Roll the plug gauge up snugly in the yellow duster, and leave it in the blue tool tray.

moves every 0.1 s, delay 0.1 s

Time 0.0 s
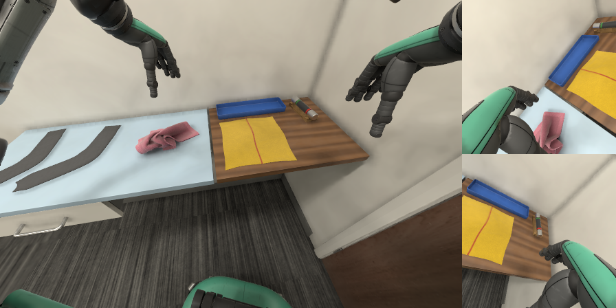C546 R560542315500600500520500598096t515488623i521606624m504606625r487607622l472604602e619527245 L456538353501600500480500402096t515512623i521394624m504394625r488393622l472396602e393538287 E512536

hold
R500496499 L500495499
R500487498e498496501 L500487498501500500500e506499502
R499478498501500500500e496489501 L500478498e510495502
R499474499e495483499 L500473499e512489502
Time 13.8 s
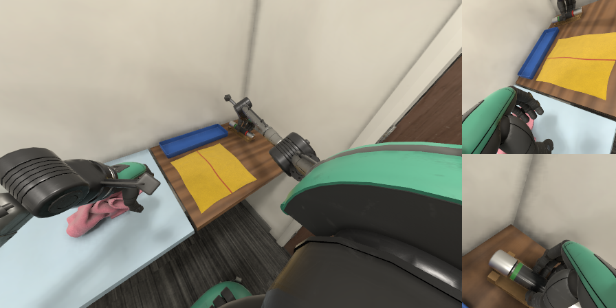C541 R525618436484598516566498575028t516522625i521566626m504565625r487563622l472562609e547567330 L452587305500600500504500400042t515482624i521425625m504425625r488424622l472422609e405575219 E459537

Rt503538485i499476492m501488496l500497500
Rr501494498
Rt503536486i500477492l501497499
Rt502533488i500480493m500489496r501495498l501497499
Rt501528491i500483494m500491497
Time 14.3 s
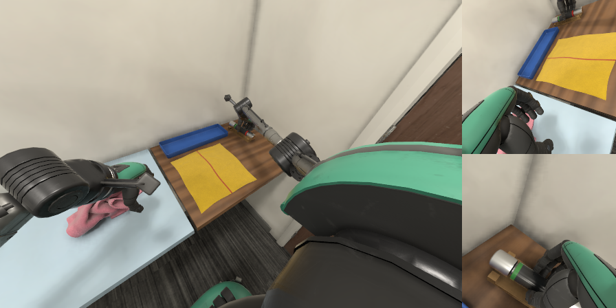C541 R525618436484597516565498576027t516523625i521565626m504564626r487563622l472560610e547567330 L452587305500600500504500400042t515482624i521425625m504425625r488424622l472422609e405575219 E459537

R499495499t500525493i499485495m500493497r500497499l500499500
R499485499t500523494i499486496m500494498
R499472497500498500500r500498499
R498464492500496500500t500522494i500487496e518495500
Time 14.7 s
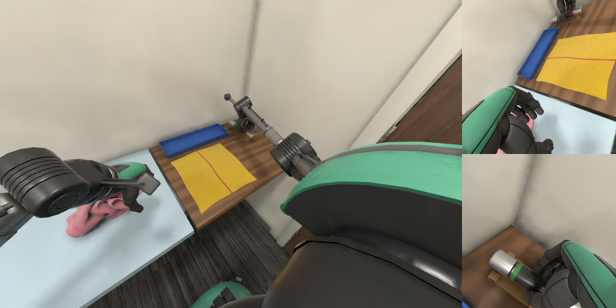C541 R525616436485598515566498575028t516521625i521565626m504564625r487562622l472560609e547567329 L452588305500600500504500400042t515482624i521425625m504425625r488424622l472422609e405575219 E459537

R496471484500491500500t500524494i500486496
R492485475500486500500t500528492i500484495m501492497
R489495470500483500500t500530491i499483494
R488498468500481500500
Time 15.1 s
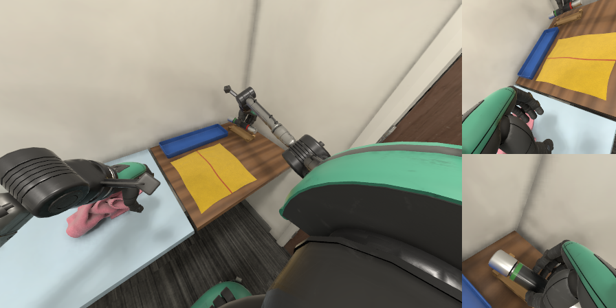C541 R523605430483598514556498583028t516521625i521565626m504564626r487563622l472560609e558568328 L452588305500600500504500400042t515482624i521425625m504425625r488424622l472422609e405575219 E459537

R488498468500481500500
R488498468500481501500r501497499
R488497468499481501500
R489498468499481500500
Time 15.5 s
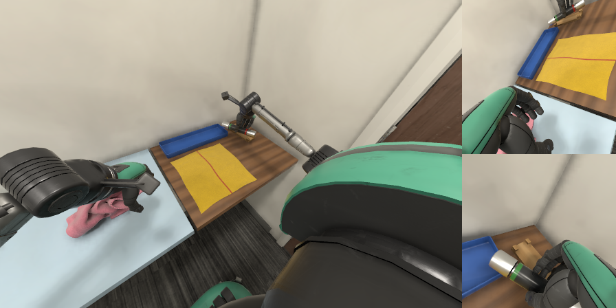C541 R517604416480598509531497595028t515522625i520565626m504564626r487563622l472560609e572570321 L452588305500600500504500400042t515482624i521425625m504425625r488424622l472422609e405575219 E459537

R489498469500481500500e525490490
R488498469500481501500e524488490
R488497469500482501500e521488491
R488498469500482500500
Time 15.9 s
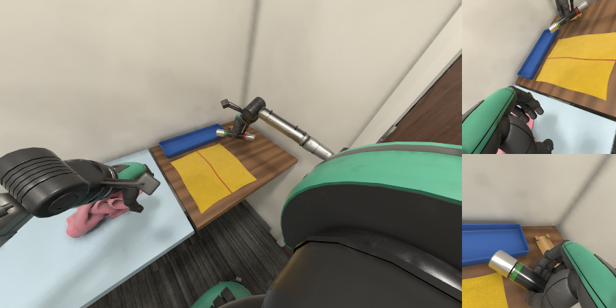C541 R512604402479598503503498600028t515522625i520565626m504564626r488563622l472560609e583567317 L452588305500600500504500400042t515482624i521425625m504425625r488424622l472422609e405575219 E459537

R488498469500481500500
R488498469500481501500
R488498469499482501500
R488497469500482500500
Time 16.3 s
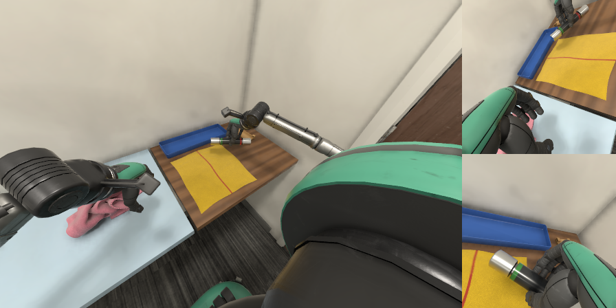C541 R506604388478598497475497597028t515521625i520565626m504564626r488563622l472560609e590562313 L452588305500600500504500400042t515482624i521425625m504425625r488424622l472422609e405575219 E459537

R487497469500481500500
R487498469500481500500
R487500467500482500500
R487503464500483500500
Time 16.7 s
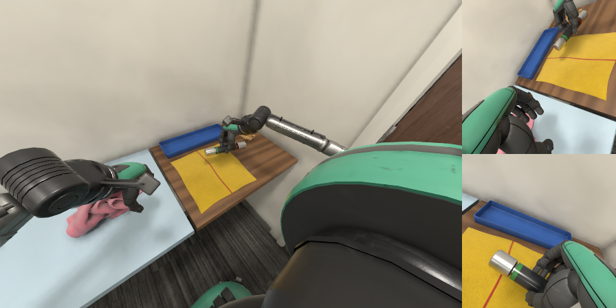C541 R500604374480598491450498586028t515521625i520565626m504564626r488563622l472560609e593561310 L452588305500600500504500400042t515482624i521425625m504425625r488424622l472422609e405575219 E459537

R489511461499487500500
R491519459499493500500
R493520465500497500500
R495516474
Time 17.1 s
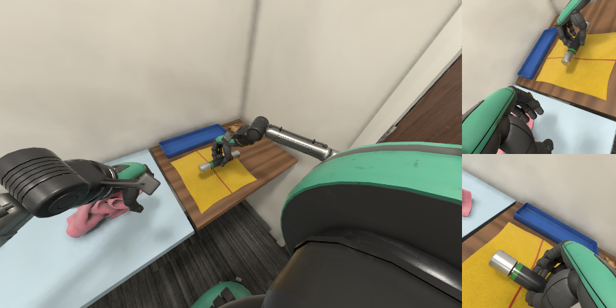C541 R496609358483598487434498575028t515521625i520565626m504564626r488563622l472560609e596564306 L452588305500600500504500400042t515482624i521425625m504425625r488424622l472422609e405575219 E459537

R498509485
R500503494499500500500
hold
Rt500529491r500498499
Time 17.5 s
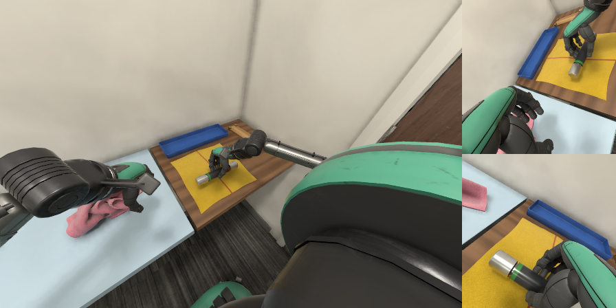C541 R495613350482598487434498575028t515521625i520565626m504564626r488563622l472560609e596567302 L452588305500600500504500400042t515482624i521425625m504425625r488424622l472422609e405575219 E459537

hold
R500503502
R500508505
R500511506500499500500
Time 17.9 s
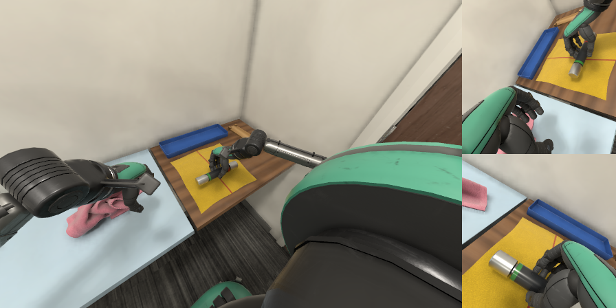C541 R495614351483598487434498575028t515521625i520565626m504564626r488563621l472560609e596567303 L452588305500600500504500400042t515482624i521425625m504425625r488424622l472422609e405575219 E459537

R501512504
R501510502
R500508501
R500505500
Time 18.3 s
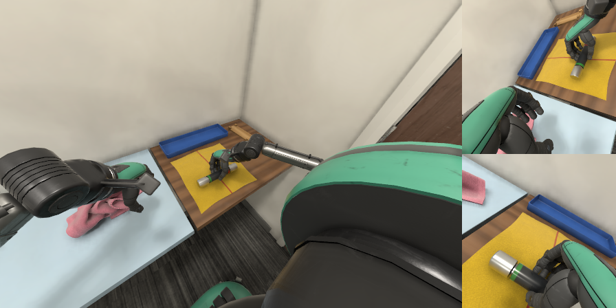C541 R495619353483598486433498574028t515521625i520565626m504564626r488563621l472560609e595568303 L452588305500600500504500400042t515482624i521425625m504425625r488424622l472422609e405575219 E459537

hold
R500504499500500500500
Rt500530491m500492497r500499500l500499500
R501505499t500528492i500485495m500493497
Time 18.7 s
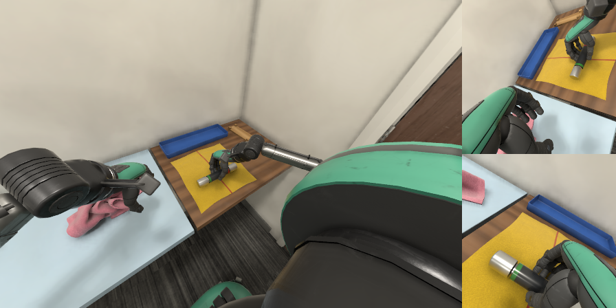C541 R495620353482598487433498574028t515521625i520564626m504564625r488563621l472560609e595568303 L452588305500600500504500400042t515482624i521425625m504425625r488424622l472422609e405575219 E459537

Rt500513497i500493498m500497499 L504503503500499500500
Rt500499500i500501500m501500500r500500499l501500500 L510507507500497500500
Rt500499500m500501500r500501500l500501500 L518512511500495500500
Rt500499500i500502500m500502500r500502500l500502500 L524515515500494500500
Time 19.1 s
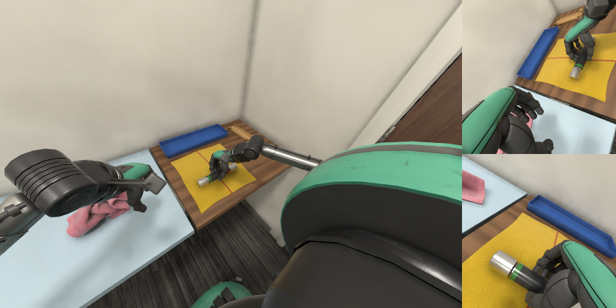C541 R495620353482598487433497574030t515520625i520565626m504564625r488563621l472560610e595568303 L454589306500600500506500400042t515482624i521425625m504425625r488424622l472422609e406576221 E459537

R500493500t500499500i500502500m500503500r500503500l500503500 L529518518500492500500
R500483500t500496500i500504500m500504500r500504500l500504500 L532520519500491500500
R506476500501499499500t500494500i500509500m500510500r500510500l499512500 L533521519501491500500
R513474500502498498500t500498500i500507500m500508500r500509501l499514500 L532521519501491501500
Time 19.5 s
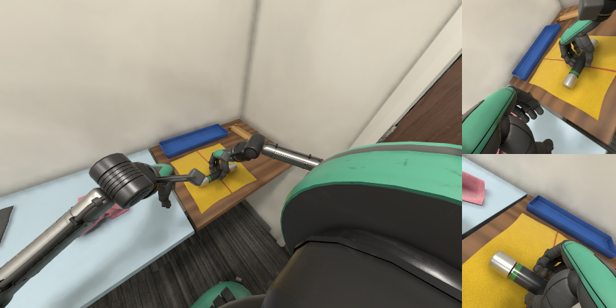C541 R495618353482598487433498574035t515518625i520568626m504567625r488566621l472563610e596567303 L466597313500600499517499401042t515482624i521425625m504425625r488424622l472422609e415579230 E459537

R526481500503496496500t500502500r500507500l500511500 L532521519500491501500e529503522
R540493501505494493500r500503500 L532521519500491500500e528498522
R548502502507492492500i501500500 L529522517501492500500e520492521
R549504502507492492500 L524522514501494500500e513486519
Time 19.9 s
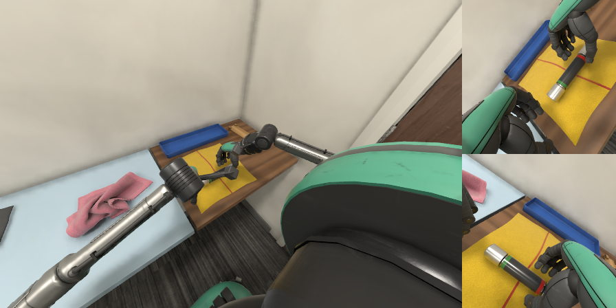C541 R506610353489599491429498570043t515517625i520575626m504575625r488576621l472577610e601565297 L480606322500600499530499405042t515482624i521425625m504425625r488424622l472422609e428580240 E459537

R540510501506494493500t500501500 L515522510501496500500e506487514
R526517501504496495500 L507519505e501490508
R513520501502497497500 L501517501500499499500e499496502
R504518500 L500515500e499500499
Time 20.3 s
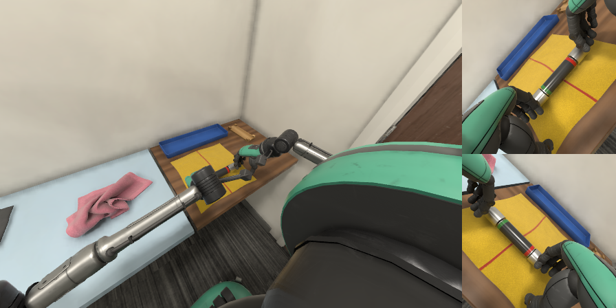C541 R523614355499600500422499563042t515518625i521575626m504575625r488576621l472578610e605566285 L487616326499600500536500407042t515482624i521425625m504425625r488424622l472422609e432575246 E459537

R501517500 L500514500
R500517499 L500513500
R499511500 L500509499
R500506499
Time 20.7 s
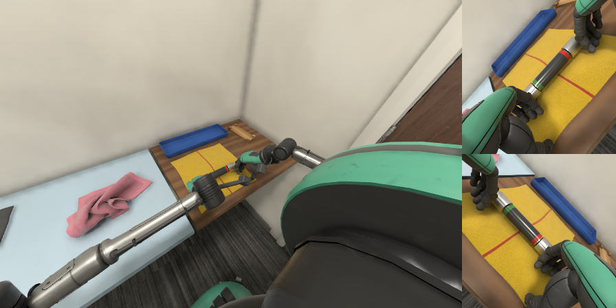C541 R524622355500600500421499562042t515518625i521575626m504575625r488576621l472578610e605567284 L488621327500600500537500407042t515482624i521426625m504425625r488424622l472422609e432576246 E459537

Ri500500499
L499507500t500501501
Rt501502500i500498500m500499500r500499500l500501499 Lr500501500l500501500
R500505501t501505500i500496500m500495500r500495500l500497499 L499505501t500496500i500504500m500504500r500505500l500505500
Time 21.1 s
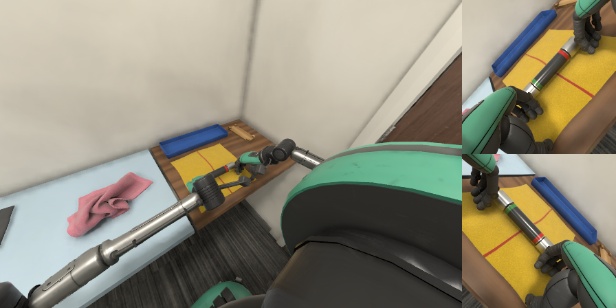C541 R524622355500600500421500562042t514518624i521575625m504575625r488576621l472578610e605567285 L488621327501600501537500407042t515481624i521425625m504425625r488424622l472422609e432576246 E459537

R499503502l500496500 L498503502
R498502503i500495500m500495500r500495500l500494500 L498503503t500495500i500504500m500504500r500505500l500505500
R497502503t501506500i500496500m500495500r500496500l500494500 L498503504i500504500m500504500r500505500l500505500
R496502503i500496500m500495500r500496500l500495500 L498502504t500496500i500504500m500504500r500505500l500505500
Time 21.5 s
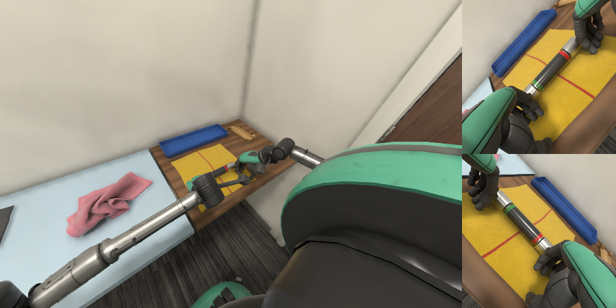C541 R523622355500600500422500562034t514520625i521570625m504570625r488570621l472572609e605567285 L487621328501600500537500407035t515479624i521429625m504429625r488430622l472428609e432576246 E459537

R497503503t501505500i500496500m500495500r500496500l500495500 L498503504t500495500i500503500m500504500r500505500l500505500
R497503503t501506500i500496500m500495500r500496500l500495500 L498503504t500495500i500504501m500504501r500505500l500505500
R497503503t500506500i500496500m500495500r500496500l500495500 L497503504t500495500m500504501r500505500l500505500
R497503503t500507500i500495500m500495500r500496500l500495500 L497503504t501494500i500504500m500505500r500505500l500505500
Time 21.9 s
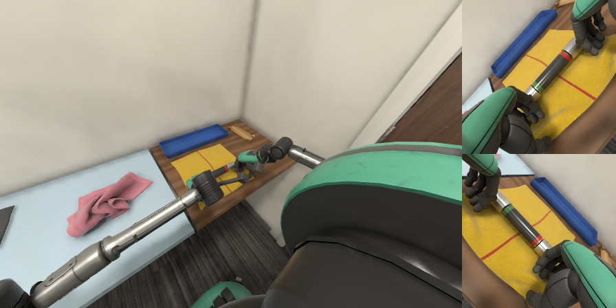C541 R522622357500600500421500562025t515524625i521565625m504563625r488565621l472566609e604567288 L487621329501600500537500407026t514476625i521434625m504434625r488436622l472434609e432575247 E459537

R497503503t500507499i500496500m500495500r500496500l500495500 L497503504t501494500i500505500m500505500r500505500l500505500
R496503503t500507499i500495500m500495500r500496500l500495500 L498503504t500494500i500505500m500505500r500505500l500505500
R496503503t501507500i500495500m500495500r500496500l500495500 L498503505t500494500i500504500m500505500r500505500l500506500
R497502503i500495500m500495500r500495500l500495500 L498503505t500494500i500505500m500505500r500505500l500506500
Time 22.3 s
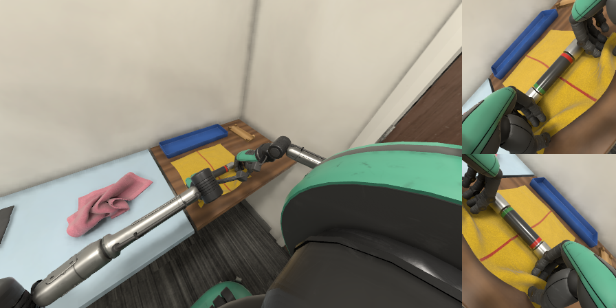C541 R521622357500600500421500562013t514530624i521559625m504557625r488560621l472560609e604567289 L486621330501600500537500407015t514470625i521441625m504441625r488443622l472441609e433575247 E459537

R497502503t501505500i500495500m500495500r500495500l500495500 L497503504t501493499i500504500m500505500r500505500l500506500
Rt500507500i500495500m500495500r500495500l500495500 Lt501492499i500505500m500505500r500506500l500506500
Rt500507500i500495500m500495500r500495500l500495500 Lt501493500i500505500m500505500r500506500l500506500
Rt500507500i500495500m500495500r500495500l500495500 L499503501t500495500i500505500m500505500r500505500
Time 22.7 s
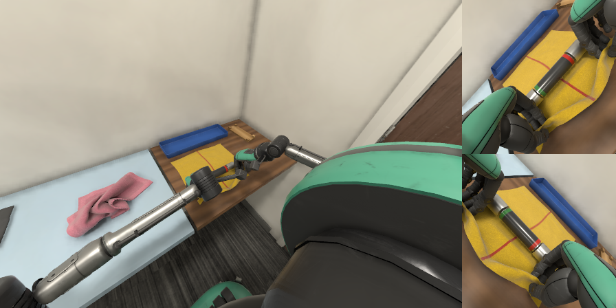C541 R520622358500600500421500562001t515536625i521553626m504551626r488554622l472553609e603566290 L486621332501600500537500407002t515463624i521446625m504447625r488449622l472448610e433575247 E459537

Rt500508500i500494499r500495500 Lt500494500i500505500m500505500
R501500499t501516495i499492497m500496498r500495500 L500500498t500495499i500505499
R504497497t504533486i498483493m501490495 L501496495t502477491i499512495m500506496
R507495494t506546473i496475487m502486491 L504495492t505461480i498521490m501511493
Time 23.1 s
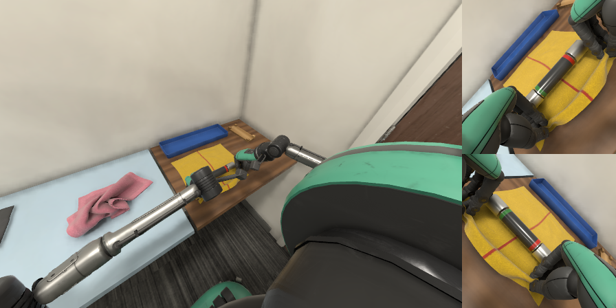C541 R520621358500600500421500562000t515539626i521551626m504549627r487548622l472549609e604566290 L486620331500600500537500407000t515463626i521449626m504450626r488453622l472452609e433574247 E459537

R509496490t507546471i498473486m501485491 L507496488t507453472i497527486m501513492
R510498488 L508498485i497527486
R511499488t507545472i497473486m502486492 L508499486t506455473
R510499489 L508500487
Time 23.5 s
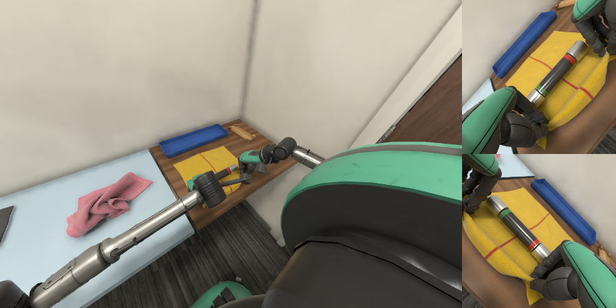C541 R524620354500600500422499562000t515541625i521551626m504549626r488547622l472549609e605567284 L489619326500600500537500407000t516460625i522447626m505450626r488453622l472452609e432576246 E459537

R510500489 L508500487e499501499
R510500489 L507500487
R510500490 L506500488
R507500493 L504500491
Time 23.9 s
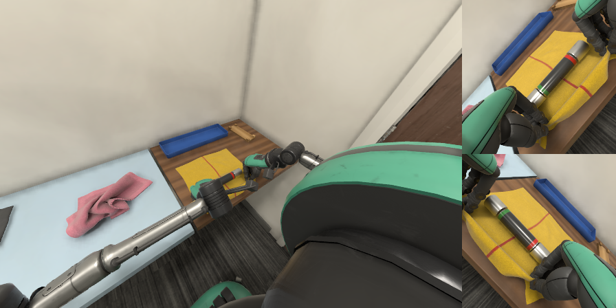C541 R528620348500600500422500562000t515541625i521551626m504549626r488547622l472549609e607568276 L492619321501600500537500407000t516460625i522447626m505450626r488453622l472452609e432576245 E459537

hold
hold
hold
hold
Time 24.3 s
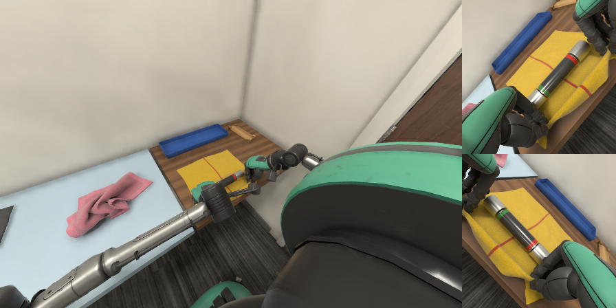C541 R529620347500600500422500562000t515541625i521551626m504549626r488547622l472549609e608568273 L493619319501600500537500407000t516460625i522447626m505450626r488453622l472452609e432577245 E459537

hold
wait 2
R499493503 L497493502
R497486506 L495487504
R495484509 L493484508
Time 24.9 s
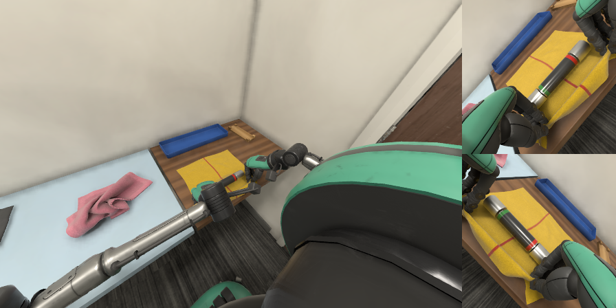C541 R529619347500600500422500562000t515541625i521551626m504549626r488547622l472549609e607567274 L493618320501600500537500407000t516460625i522447626m505450626r488453622l472452609e432577245 E459537

R493486512 L491486511e495485508
R491489515 L489490513e492480509
R489492516 L487493515e494485507
R489496517 L486496516e497492504
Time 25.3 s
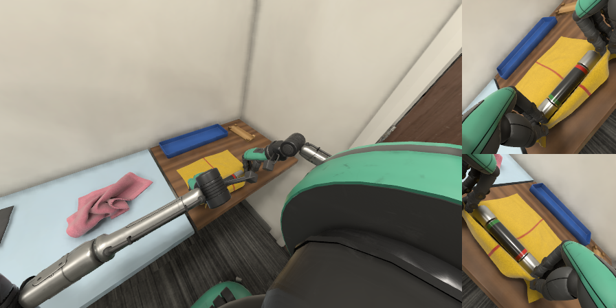C541 R526613352500600500422500562000t515541625i521551626m504548626r488547622l472549609e607567280 L490613324501600500537500407000t516460625i522447626m505450626r488453622l472452609e430571248 E459537

R489498517 L487498516e499495503
R490499517 L488500515e499495502
R491500515 L488501513e498492503
R494500509 L492501508e497493503
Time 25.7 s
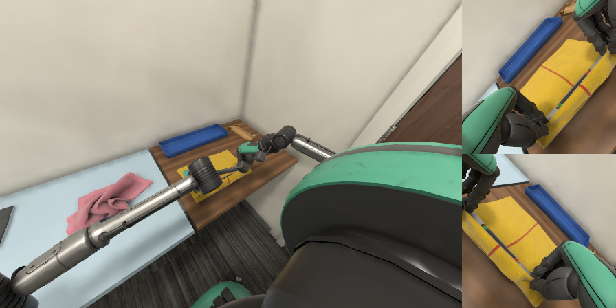C541 R521612358500600500421500562000t515541625i521551626m504548626r488547622l472549609e605565290 L485612330501600500537500407000t516460625i522447626m505450626r488453622l472452609e430568249 E459537

R499500504 L496501503
hold
hold
hold
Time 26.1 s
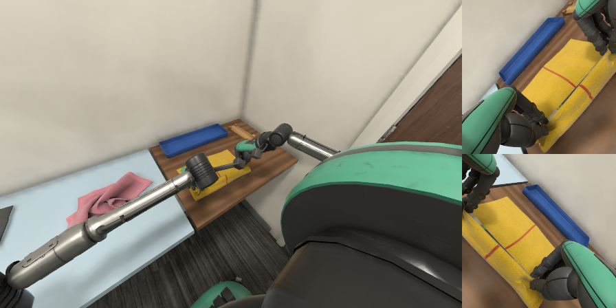C541 R519612360500600500421500562000t515541625i521551626m504548626r488547622l472549609e604564292 L483612333501600500537500407000t516460625i522447626m505450626r488453622l472452609e429567250 E459537

R496500506t505540476i497477488m501489493r500502500l500502500 L495500505t505460477i497524488m499511494r500498500l500498500
R493499512t502520490i499492496m500501497r500508500l499507501 L491499510t502480490i498507497m499499498r500492500l499490501
R491498514t500494498i499510499m500513500r499518501l499517501 L489499513t500506498i499491499m500487500r499482500l499483501
R491498514t500484500i499516501m500516500r500515500l500518500e495487519 L489499513t499516500i500486500m501482502r499482500l500484500e499490504
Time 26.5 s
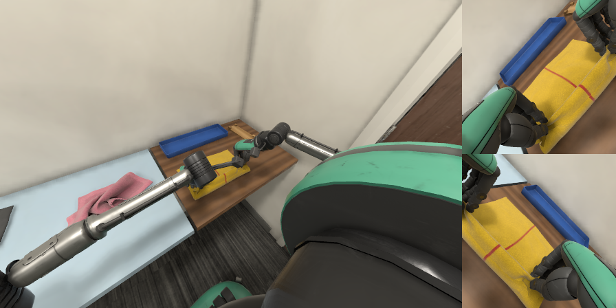C541 R518612362500600500421500562000t515541625i522553626m504550626r488549621l472552609e603563295 L482611335501600500537500407000t516458624i521445627m502451625r488451622l472448610e429566251 E459537

R491497514t499480501i499516499m500517500r501508499 L489498513t499520501i500484499m501483500r500488500e497484506
R491495513t500487501i500510500m500510500r500507500l501507499 L491494513t499513501i500491499m501491500r501494500l501493499e499486506
R491488511t500496500i500502499m500504500r500506500 L492487512t500504500i500498499m501497499e500490504
R493480510 L493480510i500502500e499489504
